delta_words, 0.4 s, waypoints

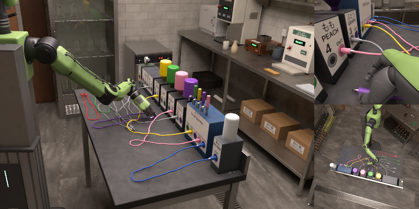R 8 811 1601, 55 81 19, 34 -1 -94, 16, tips 15 25 124, 15 69 125, 6 43 74, -10 40 66. Base. Camera 845, 2 42 91, 100 -4 0

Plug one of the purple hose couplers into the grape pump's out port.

R down 20 tipaway 1 tipleft 1 close 1t500500500i500500500m500500499r500500499 B500500500
